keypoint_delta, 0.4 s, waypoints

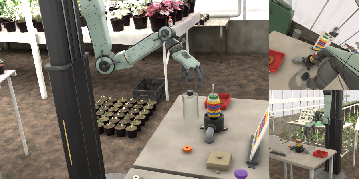R 212 627 1563, 0 100 -1, 65 0 -76, 64, tips 20 15 149, 31 97 150, 8 98 150, -13 48 79. Base. Camera 815, -3 37 93, 100 9 0

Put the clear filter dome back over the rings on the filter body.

R493513512495499504502500498t500500500i500500500m500500500r500500500 B500500500
